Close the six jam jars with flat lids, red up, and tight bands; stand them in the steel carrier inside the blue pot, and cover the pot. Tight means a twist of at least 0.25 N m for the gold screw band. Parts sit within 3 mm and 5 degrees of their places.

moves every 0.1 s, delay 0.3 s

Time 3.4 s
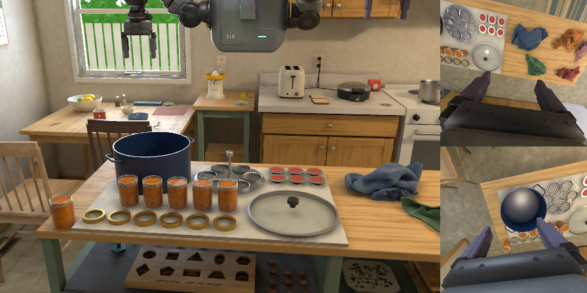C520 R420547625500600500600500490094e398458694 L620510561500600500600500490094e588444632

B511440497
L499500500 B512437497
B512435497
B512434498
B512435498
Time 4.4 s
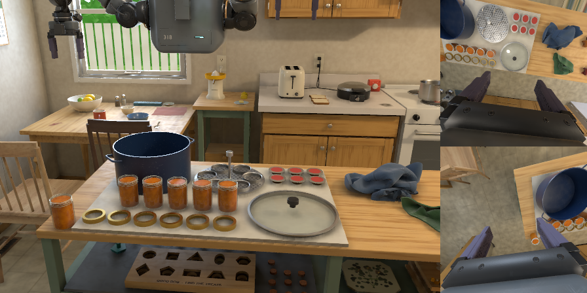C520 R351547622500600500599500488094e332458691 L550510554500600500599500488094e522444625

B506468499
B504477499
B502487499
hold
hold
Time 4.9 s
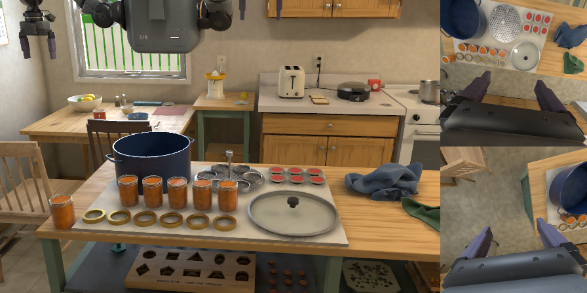C520 R328547621500600500599500488094e307458690 L526510552500600500599500488094e496444623

hold
hold
hold
hold
L501501500
L503502501501499499500
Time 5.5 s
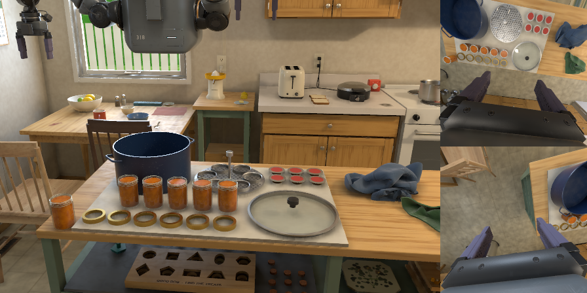C520 R326547621500600500599500488094e304458690 L525510552500600500599500488094e493444623

L505504502502497497500
L507506502503496496500
L510508503503495495500
L513510504504493494500
L514511505505492493500
L516511507505491491500
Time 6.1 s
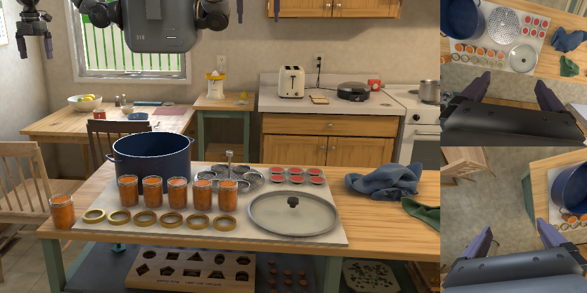C520 R326547621500600500599500488094e304458690 L527512552504600504600496492094e492445622

L518512509506490490500e490508493
L520513510507489489500e492508492
L521512511507488488500e490511490
L521511513507488486500e487514488
L522511515508487485500e486516488
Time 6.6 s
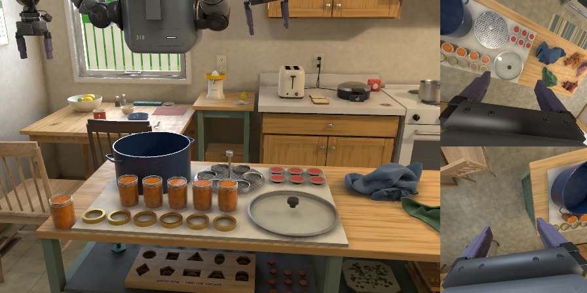C520 R326547621500600500599500488094e304458690 L536519556518597516598480508094e487449617

L522510516508486484500e487517488
L521508517508486483500e486519488
L520507518508487483500e485521488
L519507519508487482500e485523487
L517506519508487481500e485526487
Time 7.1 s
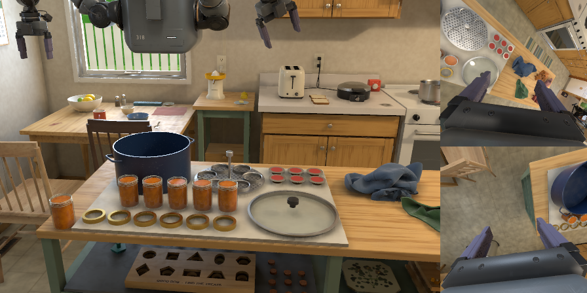C520 R326547621500600500599500488094e304458690 L548525564537585537584452527094e481457611

L515506518508488481500e485527489
L513506518508489481500e485529490
L511507518508490482500e486531489
L510508517508491482500e487533490
L508509517508492482500e487535491
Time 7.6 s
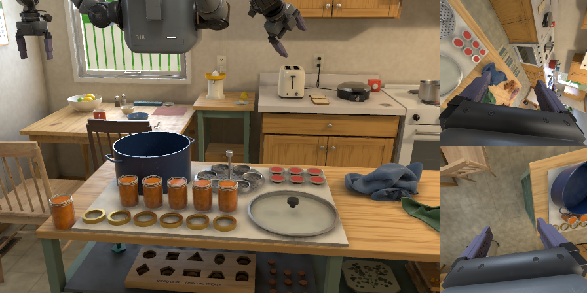C520 R326547621500600500599500488094e304458690 L558528575551562560554423534094e473470605

L506510517508493482500e487537493
L505510518508494481500e486539495
L503508518508495481500
L502506518508495481500
L501503518507495480500
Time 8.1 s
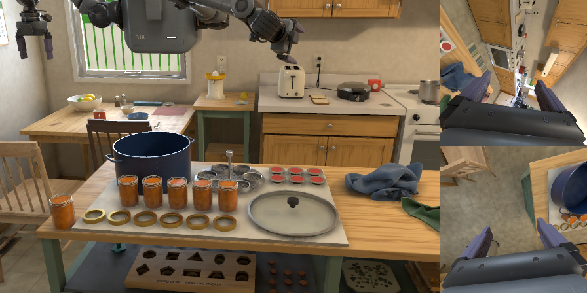C520 R326547621500600500599500488094e304458690 L562533585556533576519406527094e466488599

L500499518506495478500
L500493516505496476500
L499487514504496474500
L497481511502496472500e505544504
L496476507499497470500e511543504
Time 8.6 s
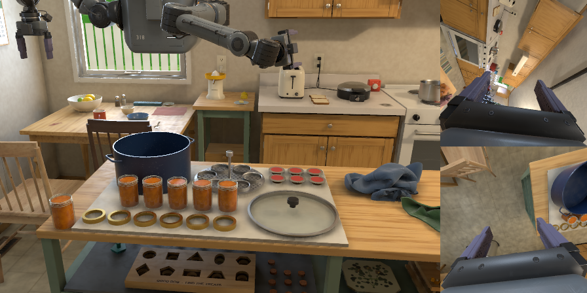C520 R326547621500600500599500488094e304458690 L563534595554500584478403514094e461511599

L493470505497498465500e516547506
L490469500496500465500e518545508
L487469494495503466500e520540508
L485469492495505467500e521535508
L483468490494507467500e522530508
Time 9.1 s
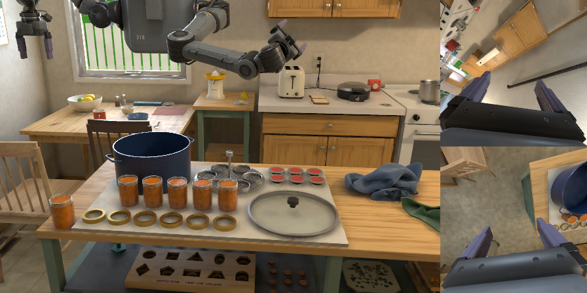C520 R326547621500600500599500488094e304458690 L560520599539471587424436513094e466539602

L480466489494509467500e523525507
L477463488496510468500e524522507
L475461487499510468500e527520507
L473461486504509467500e532522509
L471465482512507466500
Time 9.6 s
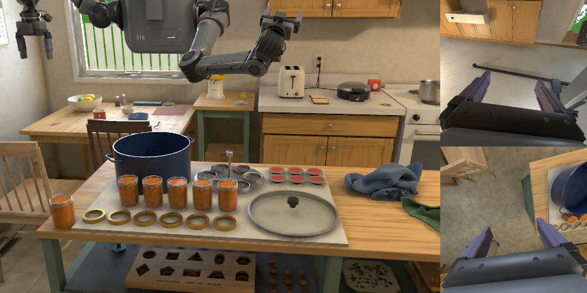C520 R326547621500600500599500488094e304458690 L551504594530459586405489529094e475551605

L471475474522503467500
L474489465530499470500e553533531
L478504459534496473500e553531537
L482518456535494476500e554527542
L487529454536492478500e554521545
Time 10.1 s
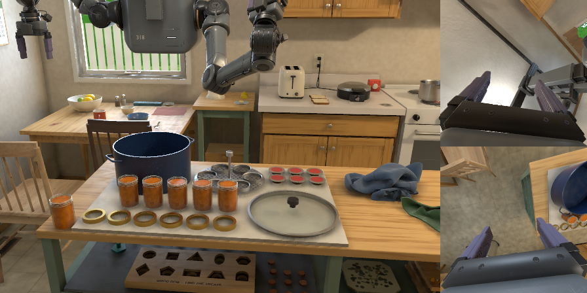C520 R326547621500600500599500488094e304458690 L534486580503423564421537548094e500568616

L490540455536492480500e553513547
L492552457536492481500e552506548
L493561459537493482500e551498548
L491569463538496482500e551490545
L485571468538500483500e548481537
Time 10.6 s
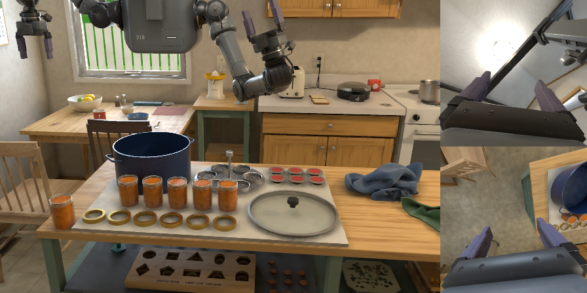C520 R326547621500600500599500488094e304458690 L526502558466406509428531562094e523578635

L473565473538507486500e543474524
L457552478538514491500e536471508
L445539483537519495500e527471495
L439530489537520497500e520471487
L439528496537519497500e517471484
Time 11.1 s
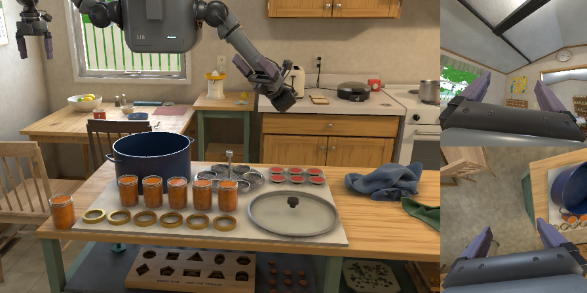C520 R326547621500600500599500488094e304458690 L515539540439437452438501578094e549570656

L444530503537517497500e515471484
L453534509537513496500e514471485
L463538513537509495500e514470488
L473542518537505494500e513470490
L481542522537502493500e511471492
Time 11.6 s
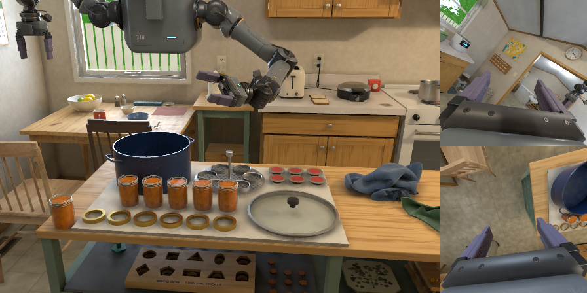C520 R326547621500600500599500488094e304458690 L483557537418478447465445576094e560555650

L487541525536501493500e509472492
L492536526534499493500e507475493
L495529526531498492500e506477494
L497523526527497492500e504480494
L500519524524496492500e503482494
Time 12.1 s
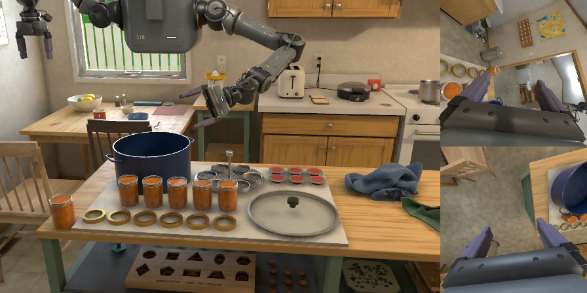C520 R326547621500600500599500488094e304458690 L471581548415524452461411525094e567540645

L503516524522496492500e502483494
L506514523520495492500e502485496
L509513522518494491500e502486497
L510512522517494491500e501486496
L512511521516493491500e501487497
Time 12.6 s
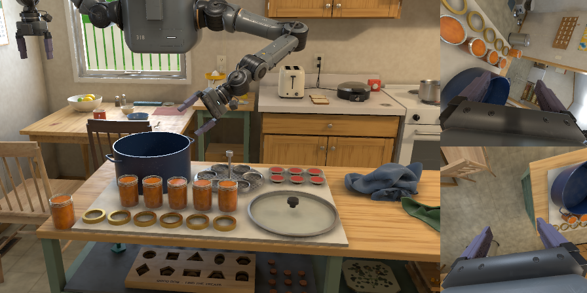C520 R326547621500600500599500488094e304458690 L471592562424556466449417479094e569529642

L514511521514493491500e500489497
L514510521513493490500e500490497
L513509520512494490500e500491497
L512509520510495490500e499490495
L512509519509495490500e498492494
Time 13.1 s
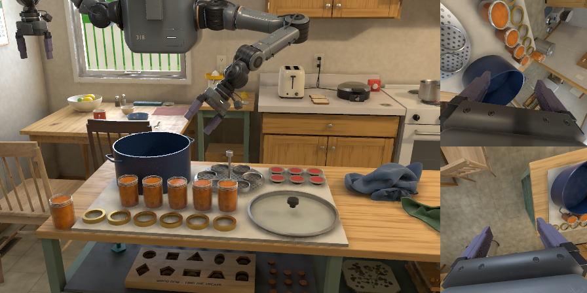C520 R326547621500600500599500488094e304458690 L478599574439576477441437449094e570521641

L512508518508496491500e498494495
L512508518507497491500e497494494
L512507517507498490500e496492491
L513506515506499490500e495492490
L513504513505499491500e497492493
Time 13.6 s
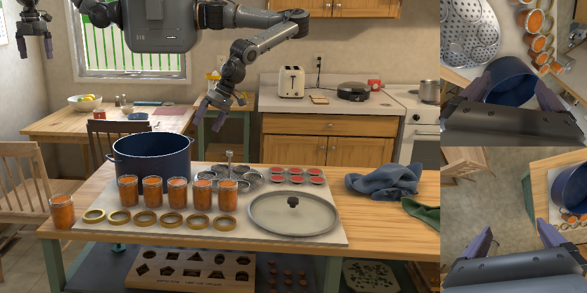C520 R326547621500600500599500488094e304458690 L485603585456589486438459433094e570517639

L513503513504499491500e497494494
L514503512503499491500e496494493
L514503510503499491500e497491493
L514501508503500491500e496492492
L513500507502500492500e497494494
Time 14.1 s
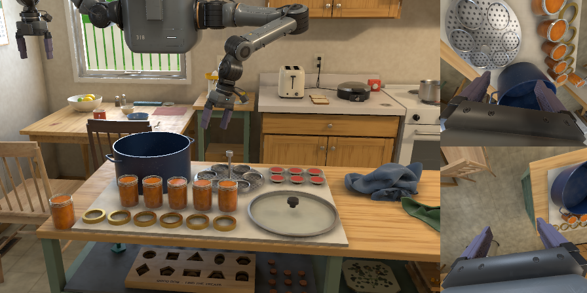C520 R326547621500600500599500488094e304458690 L492606593473596494434478428094e568513635

Re500499501 L513500507502499493500e497493496
L513500506502499493500e497492495
L512499505501500494500e496495496
L510499504500500495500e498496498
L510499504501499495500e499495498
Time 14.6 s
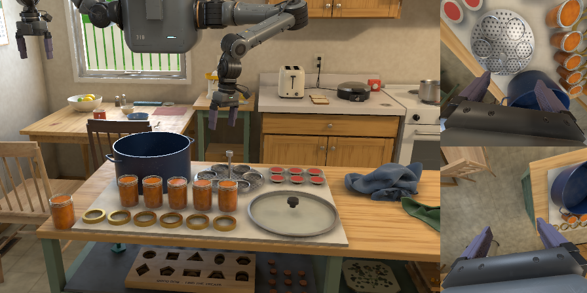C520 R326547621500600500599500488094e304458690 L500607598488599499433491427094e566509632

L508499502501500496500e498495497
L506499502500500497500e498496498
L505499502500500497500
L504499501
L502500500500500499500
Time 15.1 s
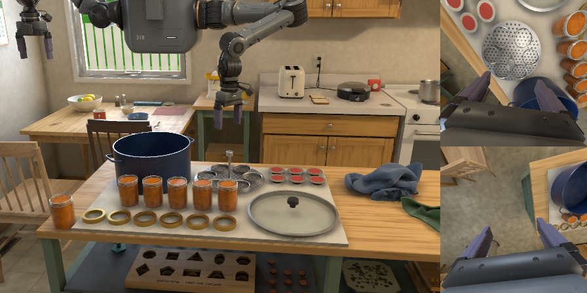C520 R326547621500600500599500488094e304458690 L505606599497600500432498426094e565506631

L501500501
hold
hold
L500503499
L500508499500500500460
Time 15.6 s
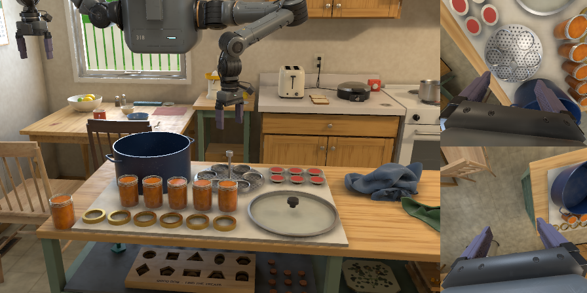C520 R326547621500600500599500488094e304458690 L506606600500600500432500426094e565505631

L500518500500500500460e498510496
L501528500500500500460e497515493
Re499501500 L500536500e494516491
L500537500500500500500e492515490
L500531500500500500468e495516494
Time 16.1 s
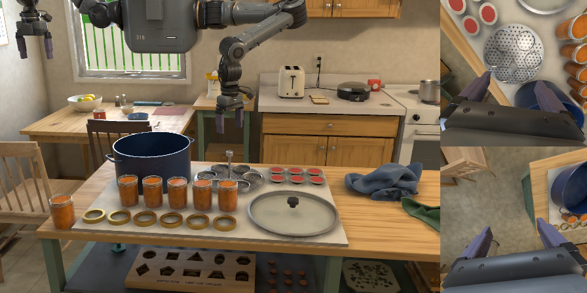C520 R326547621500600500599500488094e304458690 L506612600500600500432500426094e564507630

L500522500e498517499
L500511500
L500503500
hold
hold
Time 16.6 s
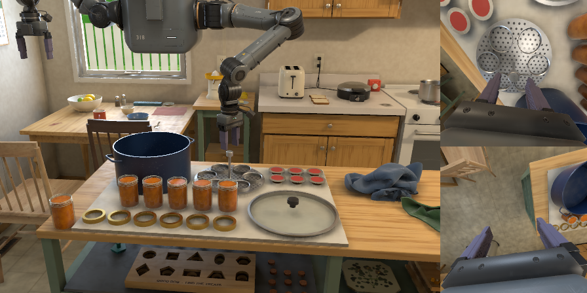C520 R326547621500600500599500488094e304458690 L507628600500600501433501426052e561516626

L500500500
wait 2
L500506500
L500513500
L500521500
L500526500
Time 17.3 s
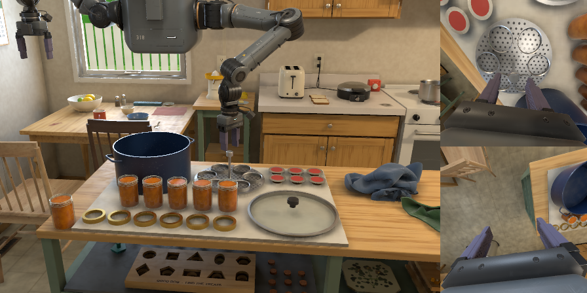C520 R326547621500600500599500488094e304458690 L506628600500600500433500426052e561517626

L500522501
L500514501500500500465
L500508500
L500505499
hold
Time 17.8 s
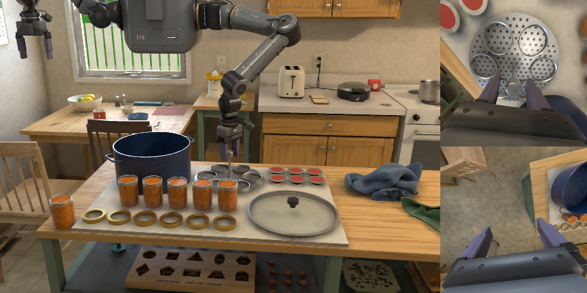C520 R326547621500600500599500488094e304458690 L507640600500600501432500426052e559522623

hold
L500500500499500500490
L500500500499500500490
L500500500500500500490
hold
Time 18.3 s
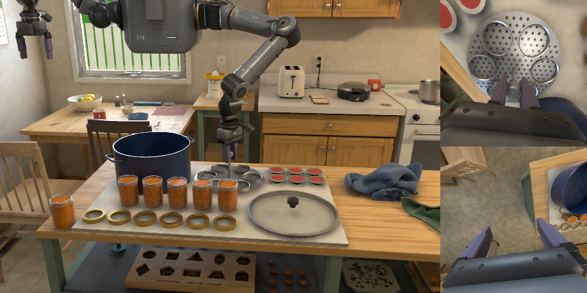C520 R326547621500600500599500488094e304458690 L507641600500600500432500426028e558523623

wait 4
R499502500501485500490 L500496500
R498503500501469500500 L500491501
R497504499501460500500 L500477499
R496506498502454500500 L500465499e510482508
R496507498502452501500 L500455499e511478510
R496506499502451502500 L500450499
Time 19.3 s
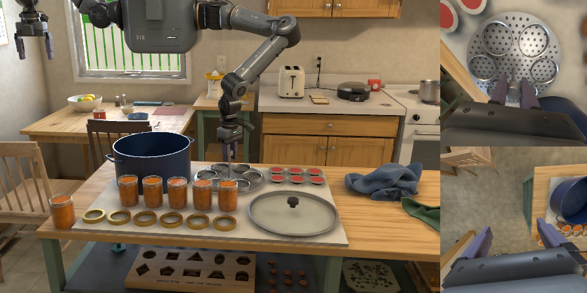C520 R325547621500600501599500511094e305457690 L507640600500600500432500426028e558522623

R495507499502451503500 L500449499
R494508498501451503500 L499451500
R494509498501451503500e500500498 L496453500
R494509498501451503500e494506499 L491458500500501500500
R494510497500451504500e494506502 L477468500500503500500
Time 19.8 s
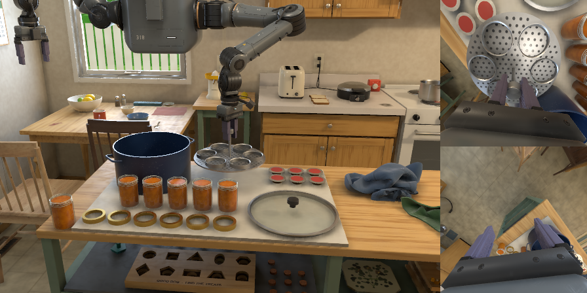C520 R323551620495600503553500585084e308453686 L507616600500600500433500426028e564512629

R494511496498451505500 L461480502500504500500e478485470
R495513496497451506500 L448491503500505501500e462481458
R496515496496451506500 L442497502500506501500e452485454
R497516496494451505500 L441499503500506500500e447492456
R498518496492451505500 L440499504500506500500e445496461
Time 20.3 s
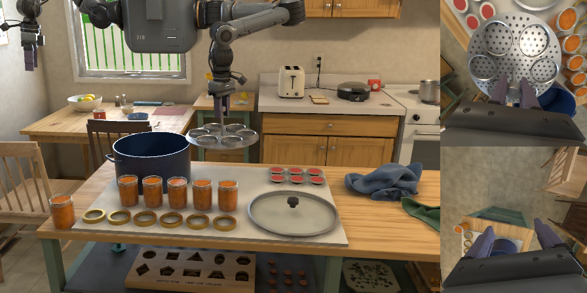C520 R319556619488599495462500592084e307455686 L497597601501600500430501428028e560504624

R502521496490451504500e483526531 L439499503500506501500e441493466
R507524497487452503500e487523532 L440498503500506501500e437487473
R514526499484455500500e493518532 L443498503500506500500e440490479
R522528503482457497500e496517527 L446499503500506500500e444498485
R533529507479461494500e494519520 L452499503500505501500e453501491
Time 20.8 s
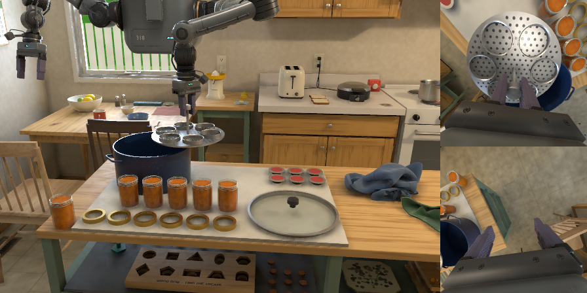C520 R319568616496595469401501515084e299467701 L460596602500600500422500437028e524497598

R544530511477464490500 L459499502500504501500e460500495
R552528515478470487500 L474502501500503500500
R555523517480477486500 L487505500
R558520519482483485500 L497504500
R560517520484486485500 L500502500
